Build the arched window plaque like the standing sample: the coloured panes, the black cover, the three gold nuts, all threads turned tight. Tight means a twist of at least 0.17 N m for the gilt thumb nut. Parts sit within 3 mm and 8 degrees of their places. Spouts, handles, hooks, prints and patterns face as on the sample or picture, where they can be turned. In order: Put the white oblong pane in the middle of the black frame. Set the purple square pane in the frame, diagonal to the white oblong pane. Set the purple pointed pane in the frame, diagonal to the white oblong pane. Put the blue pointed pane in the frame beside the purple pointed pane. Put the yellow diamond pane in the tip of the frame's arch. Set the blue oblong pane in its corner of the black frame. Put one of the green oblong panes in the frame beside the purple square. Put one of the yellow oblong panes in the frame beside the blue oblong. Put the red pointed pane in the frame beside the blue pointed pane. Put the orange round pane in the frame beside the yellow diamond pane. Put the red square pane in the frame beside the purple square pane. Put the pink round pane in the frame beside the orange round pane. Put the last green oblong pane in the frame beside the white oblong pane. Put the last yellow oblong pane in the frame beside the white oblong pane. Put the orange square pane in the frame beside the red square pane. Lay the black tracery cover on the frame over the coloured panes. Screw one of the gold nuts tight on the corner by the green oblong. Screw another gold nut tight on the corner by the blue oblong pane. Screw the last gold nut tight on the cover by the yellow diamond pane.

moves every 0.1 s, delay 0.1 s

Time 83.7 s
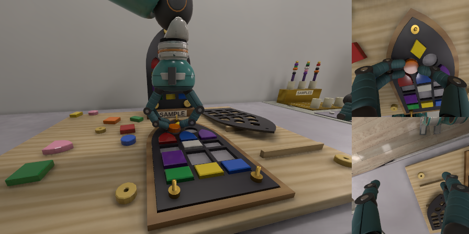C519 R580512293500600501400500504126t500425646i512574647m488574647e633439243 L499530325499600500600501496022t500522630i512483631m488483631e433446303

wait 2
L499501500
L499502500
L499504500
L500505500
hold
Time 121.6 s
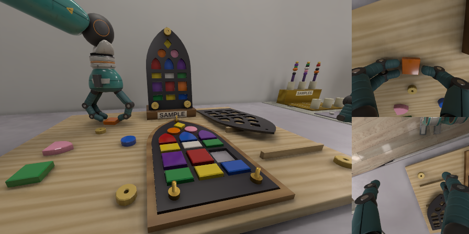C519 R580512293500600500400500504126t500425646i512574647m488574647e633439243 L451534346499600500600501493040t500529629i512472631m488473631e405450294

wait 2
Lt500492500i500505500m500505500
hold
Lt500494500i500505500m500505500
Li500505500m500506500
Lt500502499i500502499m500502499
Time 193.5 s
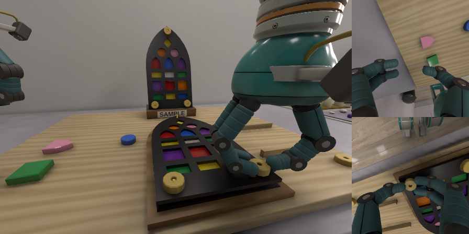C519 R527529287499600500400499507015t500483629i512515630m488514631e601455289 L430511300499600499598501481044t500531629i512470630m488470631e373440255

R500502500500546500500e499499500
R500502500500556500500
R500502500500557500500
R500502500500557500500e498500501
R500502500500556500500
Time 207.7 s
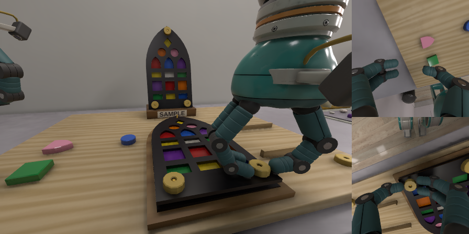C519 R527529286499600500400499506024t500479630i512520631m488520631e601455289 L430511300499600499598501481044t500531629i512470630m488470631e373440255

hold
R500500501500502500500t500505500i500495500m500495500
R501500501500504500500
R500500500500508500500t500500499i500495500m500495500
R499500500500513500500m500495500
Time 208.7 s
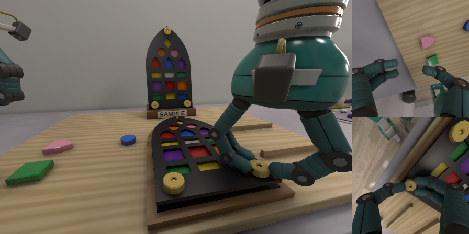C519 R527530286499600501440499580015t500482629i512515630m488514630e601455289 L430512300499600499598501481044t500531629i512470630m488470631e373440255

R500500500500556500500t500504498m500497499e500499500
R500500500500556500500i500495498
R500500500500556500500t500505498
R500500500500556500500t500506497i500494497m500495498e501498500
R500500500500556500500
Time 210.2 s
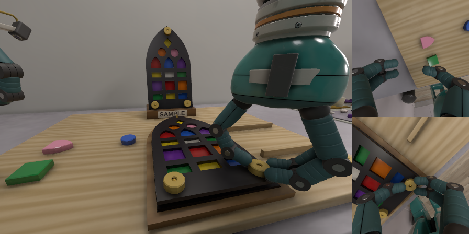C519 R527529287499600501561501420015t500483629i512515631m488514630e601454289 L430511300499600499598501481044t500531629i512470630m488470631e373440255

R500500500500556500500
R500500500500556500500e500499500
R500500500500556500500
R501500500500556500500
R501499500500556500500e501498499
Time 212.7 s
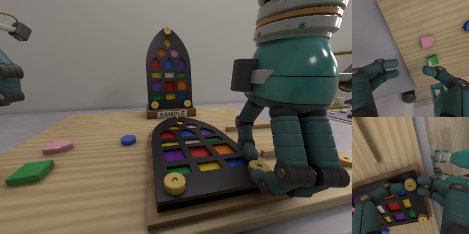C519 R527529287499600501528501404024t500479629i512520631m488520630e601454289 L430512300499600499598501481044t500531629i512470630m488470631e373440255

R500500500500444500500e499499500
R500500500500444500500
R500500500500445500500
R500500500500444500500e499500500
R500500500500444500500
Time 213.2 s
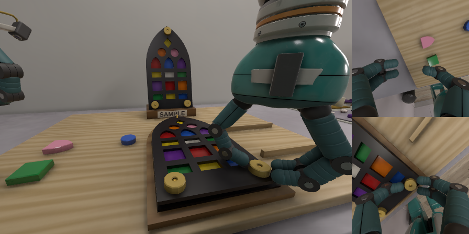C519 R527529287499600500597501476024t500479630i512520631m488520630e601455289 L430511300499600499598501481044t500531629i512470630m488470631e373440255

R500500500500444500500
R500500500500444500500e500499500
R500500500500444500500
R500500500500444500500
R500500500500445500500e500500500
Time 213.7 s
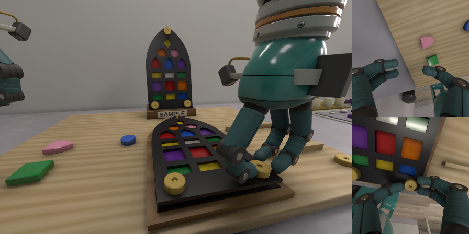C519 R527529286499600500577501564024t500479630i512520631m488520630e601455289 L430512300499600499598501481044t500531629i512470630m488470631e373440255

R500499500500444500500
R500500500500444500500
R500501500500444500500e500499500
R500500500500444500500
R500499500500444500500
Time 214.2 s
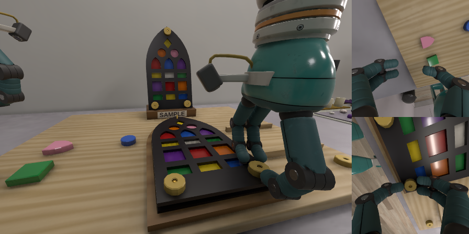C519 R527530286500600500484500599024t500479630i512520631m488520630e601455289 L430512300499600499598501481044t500531629i512470630m488470631e373440255

R500500500500444500500e501500500
R500500500500444500500
R500500500500445500500
R500500500500444500500e499500500
R500500500500448500500
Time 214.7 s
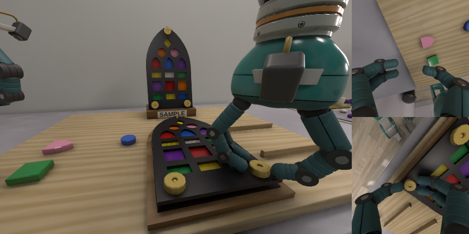C519 R527529286499600501406499535024t500479630i512520631m488520630e601455289 L430511300499600499598501481044t500531629i512470630m488470631e373440255

R500500500500467500500
hold
hold
hold
R500500500500502500500t500505500i500495500m500495500
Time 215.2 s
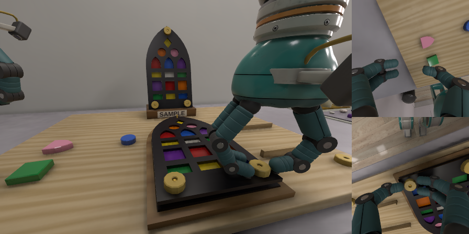C519 R527529286499600501400499507024t500479630i512520631m488520630e601455289 L430511300499600499598501481044t500531629i512470630m488470631e373440255

R500500500500504500500
R500500500500508500500t500500499i500495500m500495500
R500500501500513500500t500498499i500495499m500498500
R500500501500524500500t500499499i500499499m500500499e498498500
R500500500500536500500t500503499i500498499m500498499
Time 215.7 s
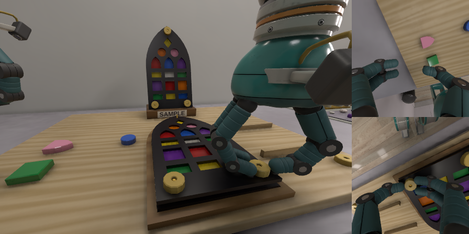C519 R527529287499600501404499529018t500480629i512514631m488515631e601455289 L430511300499600499598501481044t500531629i512470630m488470631e373440255

R500500500500546500500t500505498i500497498m500497498
R500501500500552500500i500498499e501498500
R500500500500555500500t500502499m500499499
R500500500500555500500t500503499m500498500
R500500500500556500500i500497498m500498499
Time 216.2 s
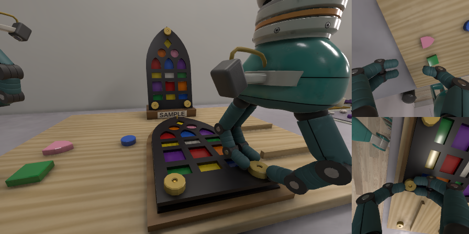C519 R527530287500600500468499595016t500482629i512514630m488515630e601455289 L430512300499600499598501481044t500531629i512470630m488470631e373440255

R500500500500556500500t500504498i500496498m500497499e501498500
R500500500500556501500
R500500500500556500500t500505498i500495498m500496499
R500500500500555500500e500499500
R500500500500555500500t500506497i500494497m500495498
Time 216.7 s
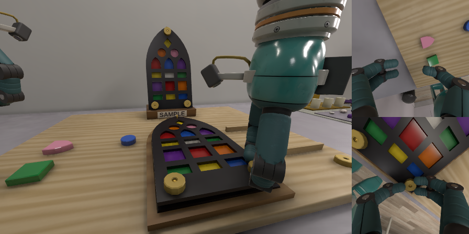C519 R527529287499600500573500568015t500482629i512514631m488514630e601455289 L430512300499600499598501481044t500531629i512470630m488470631e373440255

R500500500500556500500
R500501500500556500500e500499500
R500501500500556500500
R500500500500556500500
R500500500500556500500e500499500
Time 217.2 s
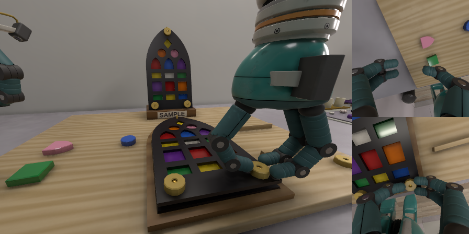C519 R527530287499600500596501470015t500482629i512514630m488514630e601455289 L430512300499600499598501481044t500531629i512470630m488470631e373440255

R500500500500556500500
R500500500500556500500
R500500500500556500500e500499500
R500500500500556500500
R500500500500556500500
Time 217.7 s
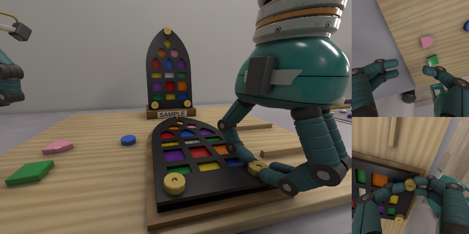C519 R527529287499600500522500403015t500482629i512514631m488514630e601454289 L430511300499600499598501481044t500531629i512470630m488470631e373440255

R500500500500556500500e498500500
R500500500500556500500
R500500500500556500500
R500500500500556500500e499499500
R500500500500556499500
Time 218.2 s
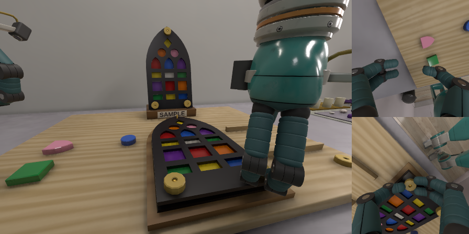C519 R527529286499600500427500431015t500482629i512514631m488514630e601455289 L430512300499600499598501481044t500531629i512470630m488470631e373440255

R500500500500552500500
R500500500500533500500
R500500500500512500500
hold
hold
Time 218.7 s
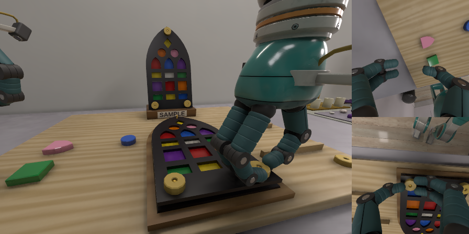C519 R527530286499600500406499465015t500482629i512514631m488514630e601455289 L430512300499600499598501481044t500531629i512470630m488470631e373440255

R500500500500498500500t500503499i500497499m500497499
R500500500500496500500t500500501i500499500m500499500
R500500500500492500500t500498500i500502500m500502500e499497500
R500500500500487500500t500497500i500503500m500503500
R500500500500476500500t500496500i500504500m500504500
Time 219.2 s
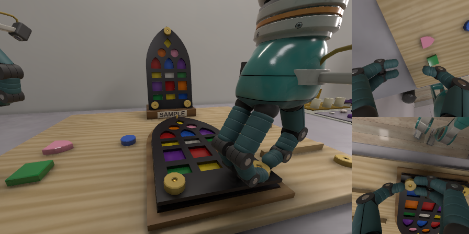C519 R527529287499600500413499450019t500480629i512516631m488516630e601454289 L430511300499600499598501481044t500531629i512470630m488470631e373440255

R500501500500464500500t500497500
R500501500500454500500t500499500i500503500m500503500e499499500
R500500500500448500500t500501500
R500499500500445500500
R500500500500444500500e499500500
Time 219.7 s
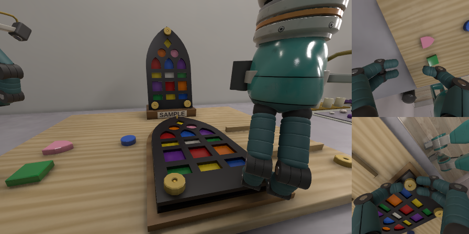C519 R527530286499600500487500401024t500479629i512519631m488520630e601455289 L430512300499600499598501481044t500531629i512470630m488470631e373440255

R500500501500444500500
R500500500500444500500
R500500499500444500500e500499500
R500500500501444500500
R500500500500444500500
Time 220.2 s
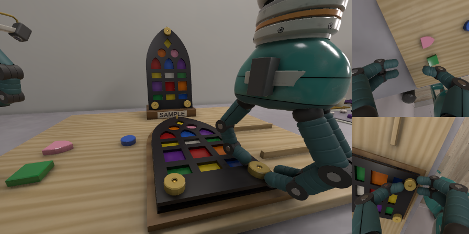C519 R527530287499600500579501439023t500479629i512520631m488520630e601455289 L430512300499600499598501481044t500531629i512470630m488470631e373440255

R500500500500444500500e499500500
R500500500500444500500
R500500500500444500500
R500500500500444500500e500499500
R500500500500444500500
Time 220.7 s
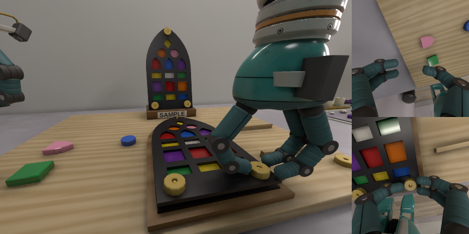C519 R527530287499600500593501538023t500479629i512520631m488520630e601455289 L430512300499600499598501481044t500531629i512470630m488470631e373440255

R500500500500443500500
R500500500500444500500e500500500
R500500500500444500500
R500500500500444500500
R500500500500444500500e500499500
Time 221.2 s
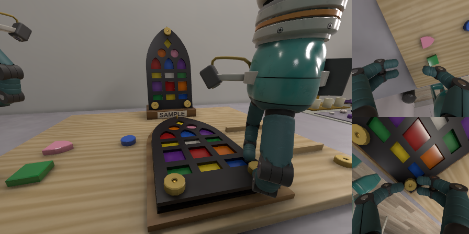C519 R527530287500600500524500597023t500479629i512520631m488520630e601455289 L430512300499600499598501481044t500531629i512470630m488470631e373440255

R500500500500448500500
R500500500500467500500
R500500500500488500500
hold
hold
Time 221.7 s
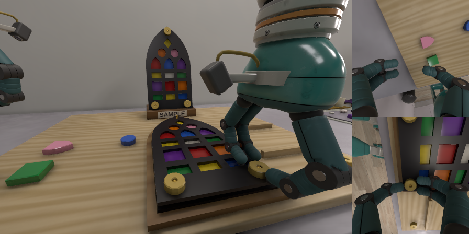C519 R527530287499600500474499597023t500479629i512520631m488520630e601455289 L430512300499600499598501481044t500531629i512470630m488470631e373440255

R500501500t500505500i500496500m500496500
R500502500i500495500m500495500
Rt500505500i500495500
Rt500498500i500495500m500495500
R500500501500502500500t500499500i500499499m500499500
R500501500500506500500t500506496i500494496m500495497
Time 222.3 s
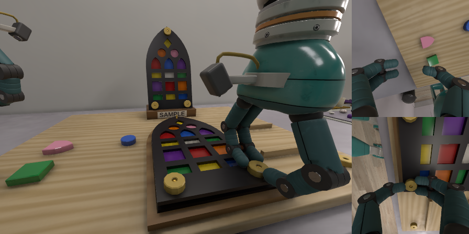C519 R527530287499600501474499597017t500481630i512516632m488515631e601455289 L430512300499600499598501481044t500531629i512470630m488470631e373440255

R500501499500519500500t500515491i500489493m500490494
R500500500500533500500t500519488i500485491m500486492e499498500
R500500500500545500500t500518489
R500500500500551500500t500519489i500483491m500485492
R500500500500554500500e500499500
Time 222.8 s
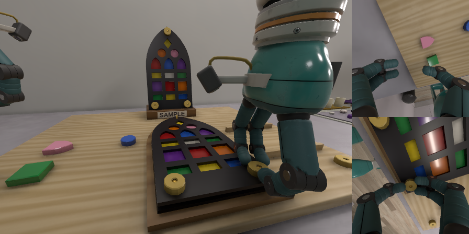C519 R527530287499600500538500592015t500483629i512516631m488515631e601456289 L430512300499600499598501481044t500531629i512470630m488470631e373440255

R500500500500555500500m500484491
R500500500500555500500
R500501500500555500500e501499500
R500501500500555500500
R500500500500555500500
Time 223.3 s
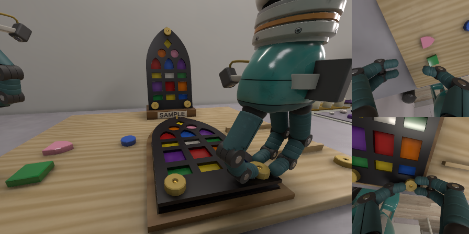C519 R527530287499600500597500525015t500483629i512516631m488515631e601455289 L430512300499600499598501481044t500531629i512470630m488470631e373440255

R500500500500555500500
R500501499500555500500e501498500
R500501499500555500500
R501500499500552500500
R501500500500533500500
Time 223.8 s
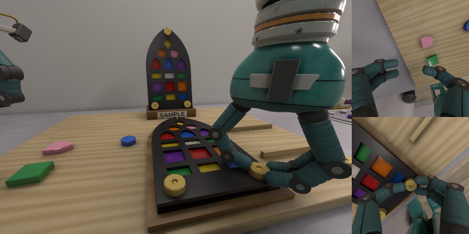C519 R527530286499600500566501425015t500483629i512516631m488515631e601456289 L430512300499600499598501481044t500531629i512470630m488470631e373440255

hold
hold
hold
R500501500500523500500
R500501500500542500500e501497500
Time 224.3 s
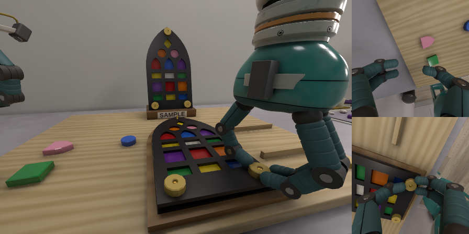C519 R527530286500600500555500417015t500483629i512515631m488515631e601456289 L430512300499600499598501481044t500531629i512470630m488470631e373440255

R500501500500532500500
R500501500
R500501500500503500500
Ri500486491m500482489
hold
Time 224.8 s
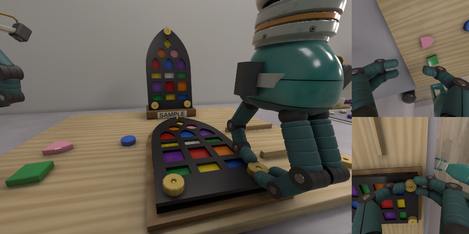C519 R527530287500600500521500402015t500483629i512513631m488516631e601455289 L430512300499600499598501481044t500531629i512470630m488470631e373440255

R499501500500504500500
R499501500500522500500
R499501500500539500500
R498500500500530501500
R498500500501512501500
